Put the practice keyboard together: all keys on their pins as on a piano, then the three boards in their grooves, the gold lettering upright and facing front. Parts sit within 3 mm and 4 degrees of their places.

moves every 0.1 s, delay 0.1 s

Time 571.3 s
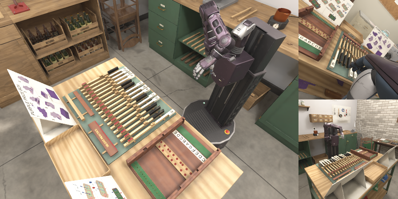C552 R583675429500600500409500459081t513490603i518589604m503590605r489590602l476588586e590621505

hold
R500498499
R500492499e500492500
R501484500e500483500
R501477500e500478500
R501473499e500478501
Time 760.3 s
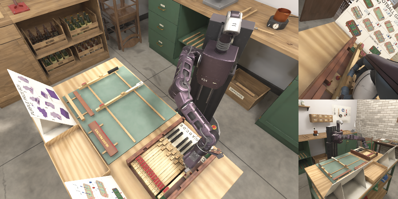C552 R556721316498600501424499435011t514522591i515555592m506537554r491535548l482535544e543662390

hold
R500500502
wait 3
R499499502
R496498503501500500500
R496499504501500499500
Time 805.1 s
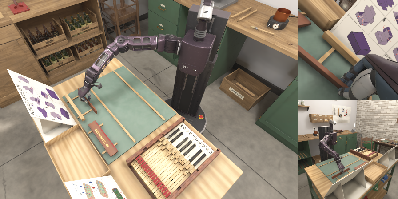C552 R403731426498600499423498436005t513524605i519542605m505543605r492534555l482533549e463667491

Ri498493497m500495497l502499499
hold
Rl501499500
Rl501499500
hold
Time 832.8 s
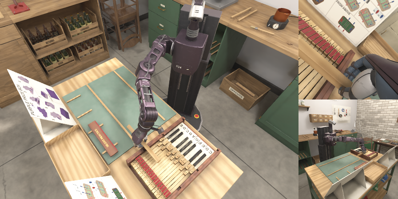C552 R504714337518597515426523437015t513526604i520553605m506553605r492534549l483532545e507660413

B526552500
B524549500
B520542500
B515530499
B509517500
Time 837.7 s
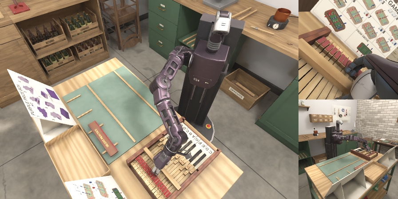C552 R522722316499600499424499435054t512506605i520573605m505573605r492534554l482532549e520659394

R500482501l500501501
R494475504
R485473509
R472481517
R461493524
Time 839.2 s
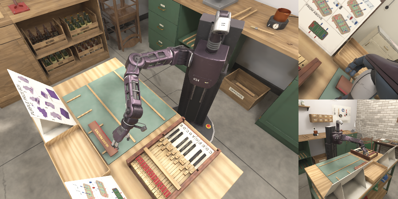C552 R468711346499600499424499435054t512506605i520573605m505573605r492534555l482533550e485652429

R456499526
R456500526
R457503525
R463507522
R477512514
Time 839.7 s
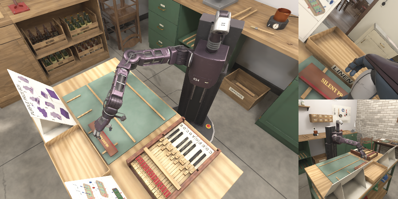C552 R444712359499600499424499435054t512506605i520573605m505573605r492534555l482533550e480657440

R490515506
R499510502
R501503501
hold
hold
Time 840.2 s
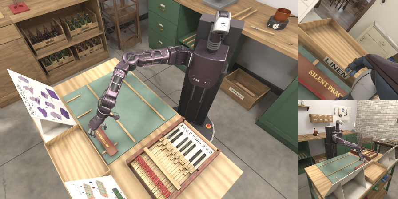C552 R439717362499600499424498435054t512506605i520573605m505573605r492534555l482533550e480659440

R502508500
R502517500499501500500
R502524500
R502527501
R502525501500500501500
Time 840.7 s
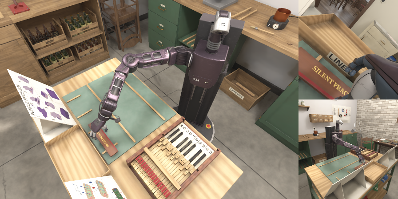C552 R439728362499600498423498436054t512506605i520573605m505573605r492534555l482533550e480664439

R502521501e502507496
R505515503
R508509506
R511504510
R514500512
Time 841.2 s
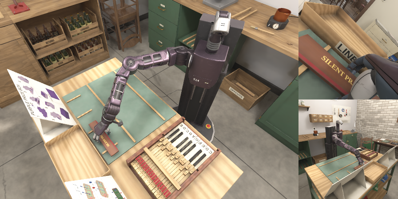C552 R443734365498600498423497436053t513507605i520573605m505573605r492534555l482533550e479666440

R515500512
R514500512
R514500511
R513500510t500498500
R510500507
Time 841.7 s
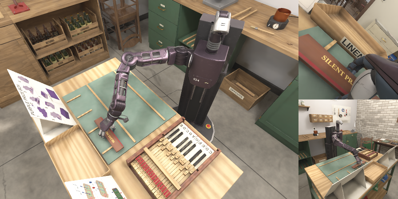C552 R449734370498600498423497436053t513507605i520573605m505573605r492534555l482533550e477665448

R506500505
R504500503
R502500501t500498499
R499499498
R497498496
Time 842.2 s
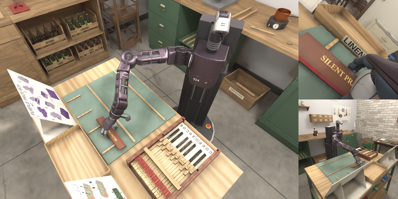C552 R450734371498600499423498436055t513505604i520573605m505573605r492534555l482533550e477665449

R497498497
R499498499501500499500t500501501
R500497499505500494500
R500496498510500488500
R501495498512500485500
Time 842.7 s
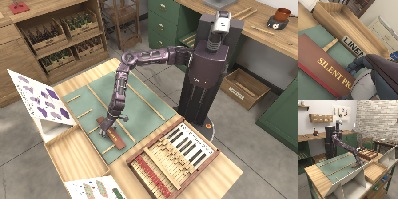C552 R449734370507600506423509436055t513506605i520573605m505573605r492534555l482533550e478664444

R502494498513500485500
R502494499513500485500
R503495499512500486500
R504497500507500491500
R505498501
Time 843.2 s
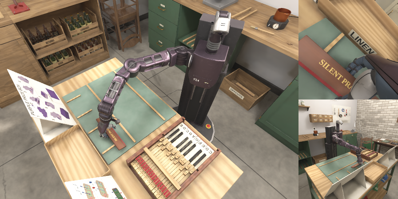C552 R450731370531591526430541442054t513506605i520573605m505573605r492534555l482533550e483666432

hold
R501499501
hold
hold
R505491503
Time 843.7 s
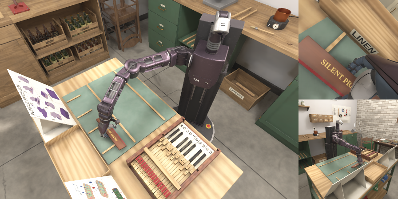C552 R451731370531591526430541442054t513506605i520573605m505573605r492534555l482533550e483666432

R508484506
R510484509e494486512
R510488509
R507493505
hold
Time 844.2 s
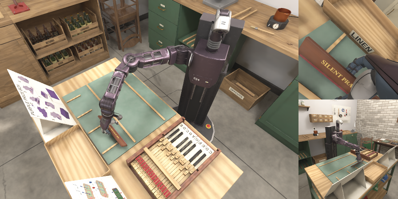C552 R455725373531591526430540442054t513506605i520573605m505573605r492534555l482533550e480660438

hold
Rt500503500i500495500m500495501
R501500500
R500500500499500501500t500503500i500495500m500495500
R500500500t500503500i500495500m500495500
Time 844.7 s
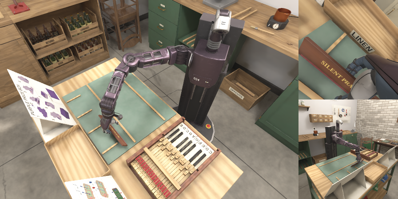C552 R455725373531592525430540441047t513508605i520568605m505568606r492534555l482533550e480660438

R501500500499500501500t500503500i500495500m500495500
R501501500t500504500i500495500m500495500
R501501500499500502500t500504500i500495500m500494500
R501500500498500503500t500504500i500494500m500494500
R501500501t500505500i500494500m500494500
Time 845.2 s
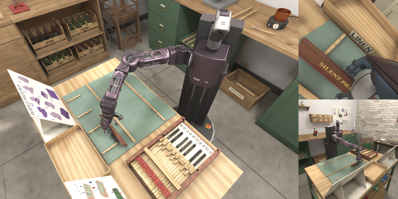C552 R454726373528593523428536440032t513514605i520559606m505559606r492534555l482533550e480660439

R501500500498500502500t500505500i500494500m500494500
R500501500498500502500t500506500i500494500m500494500
R500500500498500502500t500506500i500494500m500494500
R500500500499500502500t500506500i500494500m500494500
R500500499t500506500i500494500m500494500
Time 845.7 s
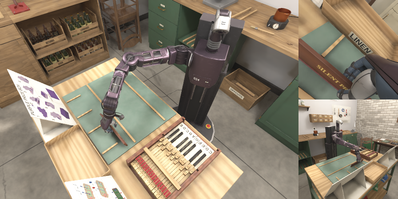C552 R454727373525595521427533440015t513523605i520550606m505550606r492534555l482533550e479661441

R500501498t500506500i500494500m500494500
R499500498t500506499i500494499m500494499
R499500499t500506499i500494499m500494499
Ri499497499m500497498
Rt501512496i498495498m500496497r500500498l500500499
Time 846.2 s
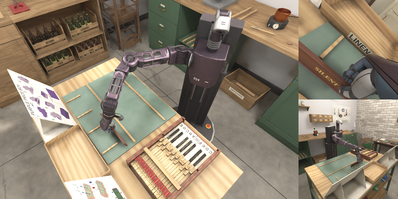C552 R453727372525595521427532440006t513526605i521545606m505545606r492534555l482533550e480661439

Rt501518494i497493497m499494496l501500498
Rt502518493m499493496r500500498
Ri498491497m499491496r500500498l501500498
Rt502517494i498491496r500500498l500500498
Rt502516495i498490496r500500498l500500498
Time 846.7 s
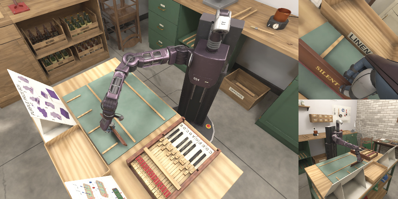C552 R453728372525595521427533440004t513529604i520545606m505545606r492534552l483533547e480661439

Rr500500498l501498500
Rl501499500
Rt502517494l501499501
Rl501499501
hold
Rl501499501
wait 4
R501490500
R501481500
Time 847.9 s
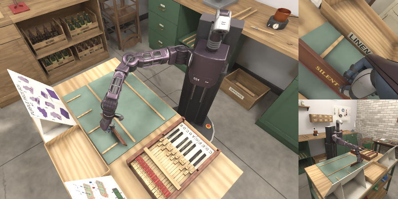C552 R453727372525595521427533440004t513528605i520545606m505545606r492534551l484530548e480661440

R502472501
R503467501
R508464498
R515467494e503483499
R528477488e504486494
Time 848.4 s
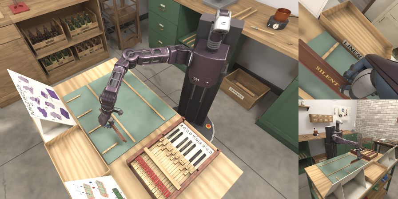C552 R456710371525595521427532439004t513528605i520545606m505545606r492534551l484530548e480653441

R538488484501499499500e505491490
R544495481e507491486
R545498481
R545499482501500499500
R545499481
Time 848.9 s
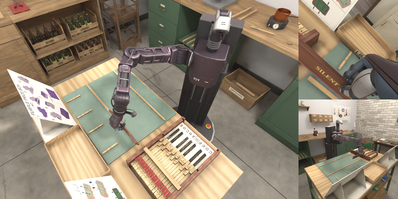C552 R476707362525594522428533439004t513528605i520545606m505545606r492534551l484530548e484649434

R545500481501500499500
R545500481500499498500e513494478
R545499482e518486475
R545498482501500499500e520487476
R545498482501500499500e520494475
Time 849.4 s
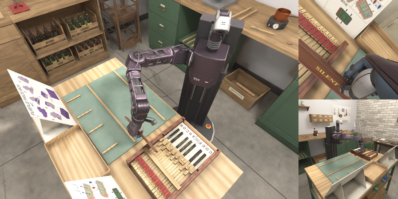C552 R502707351527593524429536439004t513528605i520545606m505545606r492534551l484530548e492644421

R544500482e520498475
R544500482501500499500e522499475
R545499481e527496474
R546498481500499499500e530493475
R545498481500499499500e531496476
